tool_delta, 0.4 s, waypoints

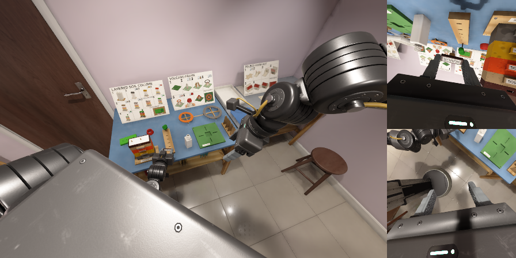R 121 357 224, -30 94 13, 39 0 92, 74. L -163 699 415, 4 48 87, -100 0 4, 49. Base. Head 28 50. Camera 839, 0 77 64, 100 0 0

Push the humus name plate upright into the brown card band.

R500500500 L490564467484451496499 B500500500
